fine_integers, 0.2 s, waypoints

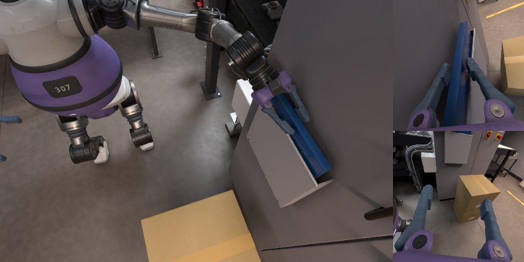R 396 -115 1012, 35 90 -27, 92 -39 -10, 100. L 640 617 1107, 78 40 -48, 29 -92 -27, 32. Camera 840 300 1599, -45 14 -88, 31 95 0
39647,-11523,101221,-17480,-10659,-12394,10000,64019,61682,110686,-24030,-1808,-13236,3192

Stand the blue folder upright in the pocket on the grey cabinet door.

39677,-11528,101214,-17481,-10658,-12393,10000,63707,60733,114686,-23906,-1902,-13160,3181
